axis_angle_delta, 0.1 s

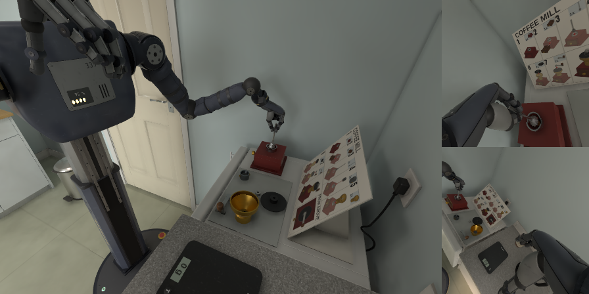R 372 -95 566, 0 0 -100, 82 57 0, 96, tips 15 -12 123, 21 106 124, 4 106 125, -13 107 122, -28 104 102. L 419 578 196, 4 4 -100, -74 -67 -6, 0, tips 15 -40 124, 24 -52 126, 6 -50 124, -10 -41 62, -22 -40 56. Base. Camera 714 -215 626, -50 67 -54, 80 60 0

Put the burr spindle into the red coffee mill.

right position: 0.0 0.0 0.0
left position: 0.0 0.0 -0.4; gripper: 0.0; thumb: 0.0 -0.2 -0.1; index: -0.1 0.3 -0.1; middle: 0.0 -0.1 0.0; ring: 0.0 0.0 0.0; little: 0.0 0.0 0.0
base: 0.0 0.0 0.0
